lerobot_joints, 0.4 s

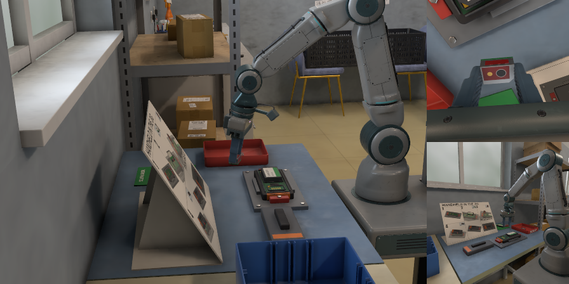R joints 4 7 0 122 -4 42 20, 474 -43 908, 17 -6 -98, 36 93 0, 39. Torso joints 393. Base. Camera 646 1450 1432, -7 -95 -31, -100 8 -3
{"j1.pos": 4.1, "j2.pos": 6.6, "j3.pos": -0.4, "j4.pos": 121.9, "j5.pos": -4.1, "j6.pos": 41.7, "j7.pos": 19.6, "grip.pos": 35, "t1.pos": 392.5, "forward.pos": 0.0, "left.pos": 0.0, "turn_left.pos": 0.0}

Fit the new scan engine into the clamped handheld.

{"j1.pos": -7.9, "j2.pos": 2.4, "j3.pos": 2.4, "j4.pos": 127.1, "j5.pos": -12.7, "j6.pos": 48.7, "j7.pos": 81.6, "grip.pos": 0, "t1.pos": 392.5, "forward.pos": -0.1, "left.pos": 0.0, "turn_left.pos": 0.0}
